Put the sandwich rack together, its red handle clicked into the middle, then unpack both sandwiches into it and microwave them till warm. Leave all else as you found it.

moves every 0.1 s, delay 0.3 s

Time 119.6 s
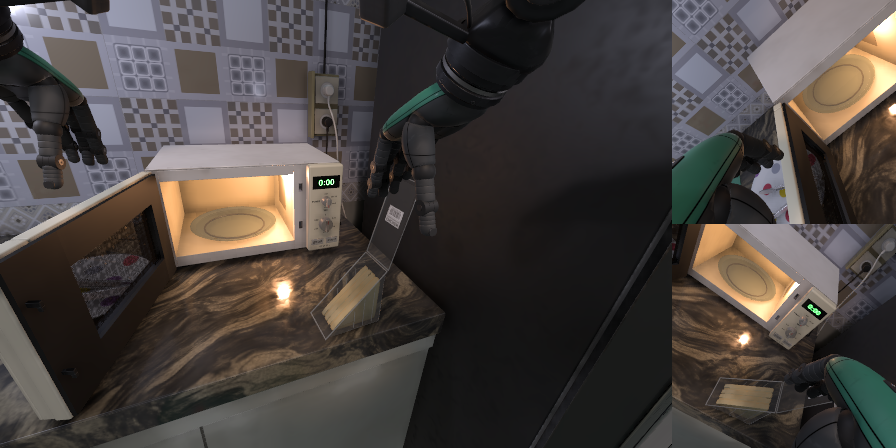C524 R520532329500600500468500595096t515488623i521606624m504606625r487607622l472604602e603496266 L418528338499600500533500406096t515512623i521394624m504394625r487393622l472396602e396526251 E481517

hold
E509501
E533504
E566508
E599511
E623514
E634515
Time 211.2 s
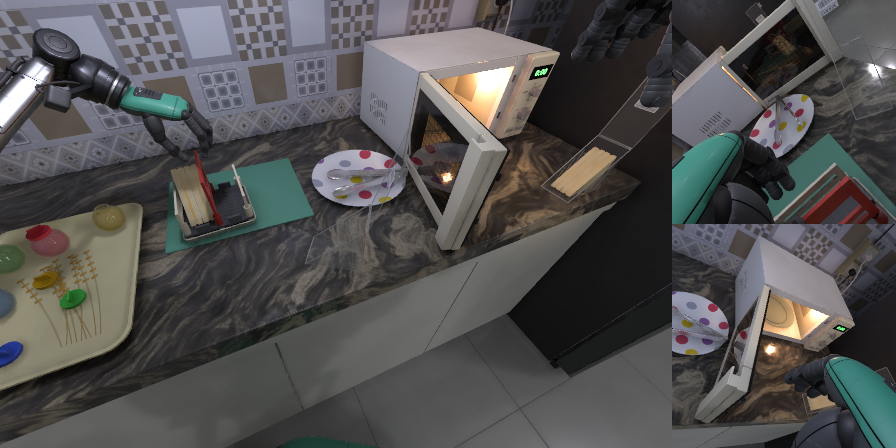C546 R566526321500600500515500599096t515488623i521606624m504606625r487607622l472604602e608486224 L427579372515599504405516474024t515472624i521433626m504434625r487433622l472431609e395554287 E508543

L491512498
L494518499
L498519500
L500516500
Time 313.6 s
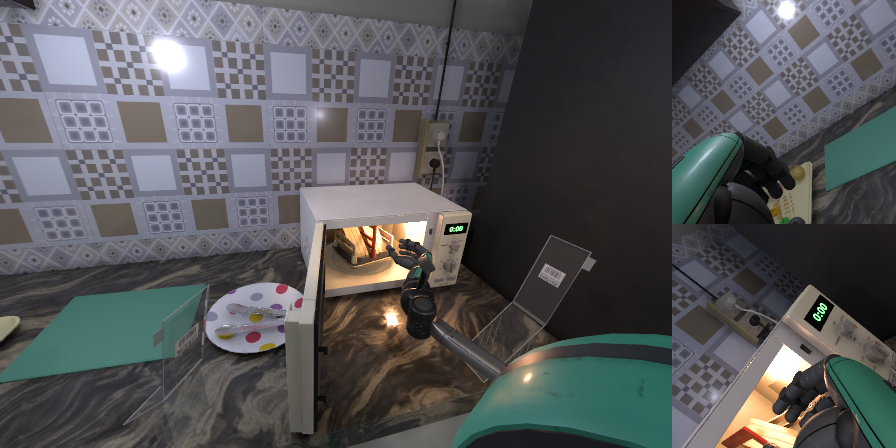C523 R541585408450490586587492549023t515527625i521565626m504565626r488566621l472567609e591594288 L389564269478587545537550422026t515473624i521433626m504433625r488432622l472430609e403542144 E460521

R499458500515503511500t501506498i500496499m500497499e484506515
R499458500514503511500t502515493i500490496m500494498e485503517
R499459501514503511500t499497501i500501500m500501500e483502519
R500466501512503510500t499497502i500501501m500501501
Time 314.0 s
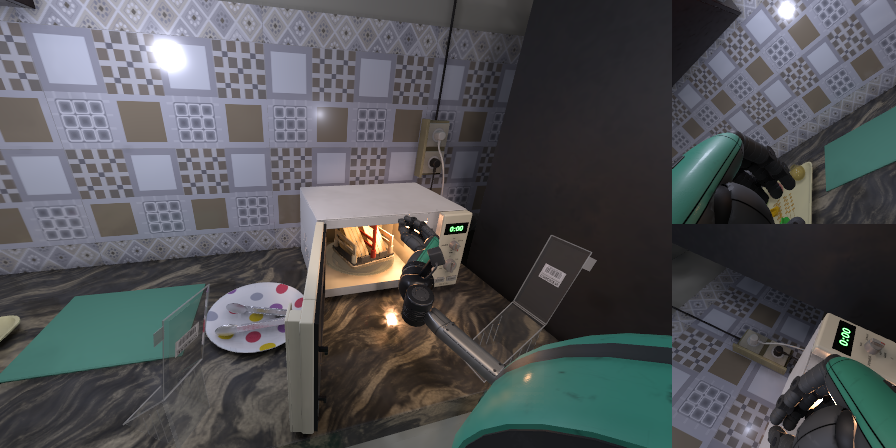C523 R542566405458465583590498545000t516541622i521555624m504558625r488557621l472559609e586599289 L389563269478587545537550422026t515473624i521433626m504433625r488432622l472430609e403542143 E460521

R500475500508502507500t500495502i500501501
R500486500504501504500t500496502i500502501m500500501
R500495500502500501500t501505499i500498499m500499500
Rt500498501i500501500m500500501
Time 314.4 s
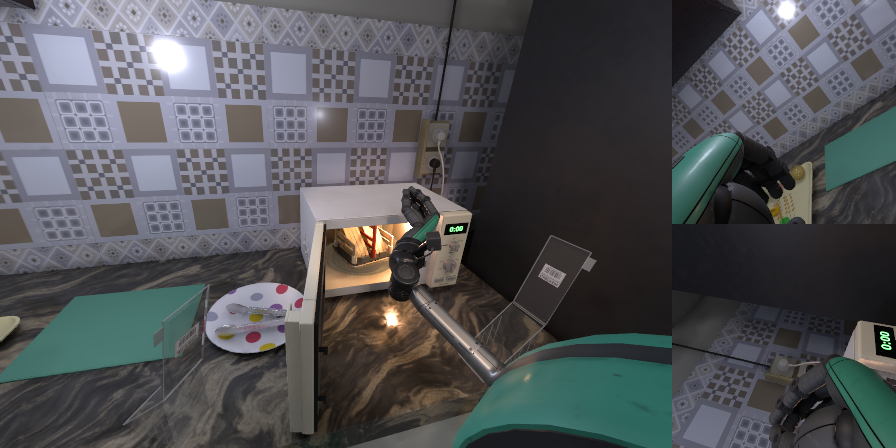C523 R542549405468443576591504541000t515541623i521555624m504556624r488557621l472559609e579600296 L389564269478587545537550422026t515473624i521433626m504433625r488432622l472430609e403542144 E460521

hold
Ri500502501
hold
R499500500m500500499
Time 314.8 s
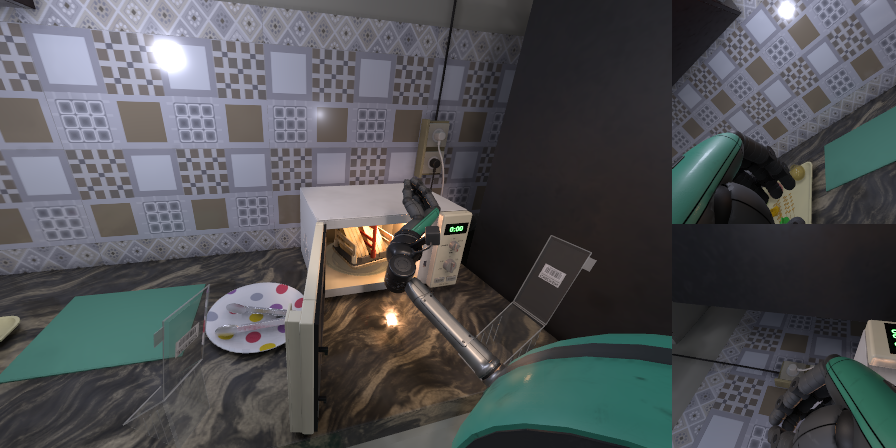C523 R542545405471439574591505540000t516541623i521555624m504556625r488557621l472559609e578600298 L389564269478587545537550422026t515473624i521433626m504433625r488432622l472430609e403542144 E460521

hold
hold
hold
R498499500
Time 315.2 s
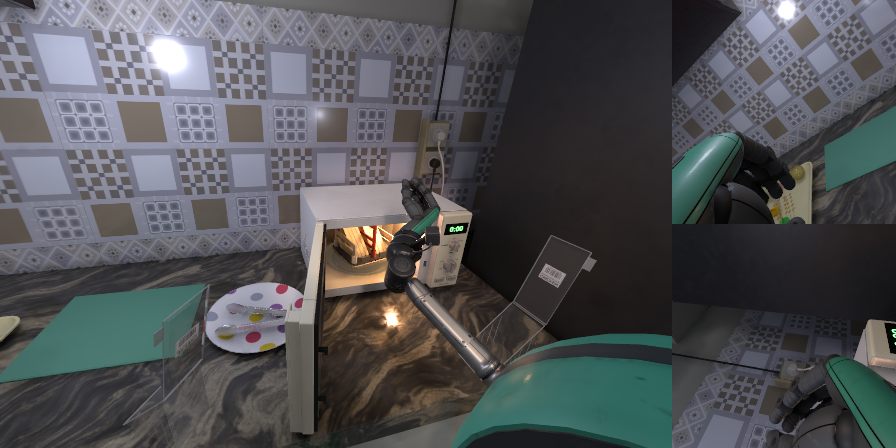C523 R542545405471439574591505540005t515537624i521557625m504557625r488557621l472559609e578600298 L389564269478587545537550422026t515473624i521433626m504433625r488432622l472430609e403542143 E460521

R493495499501498498500
R484489497503494496500
R473482494506491492500e501497504
R461475490508487489500e499497505
R450472485510484485500e499496507
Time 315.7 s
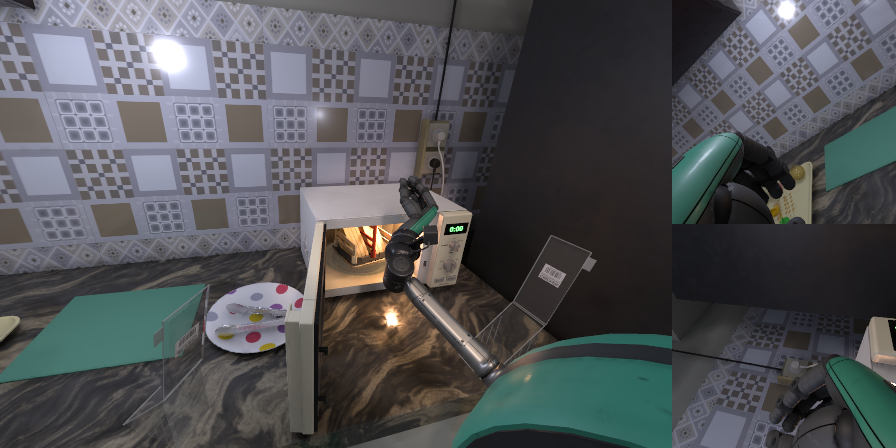C523 R539544405468439572591503542005t515537624i521557625m504557625r488557621l472559609e577600298 L389564269478587545537550422026t515473624i521433626m504433625r488432622l472430609e403542143 E460521

R440471479511481481500e500494508
R432473471512479478500e501493510
R426478463513478474500e501491511
R423487457513477470500e502490511
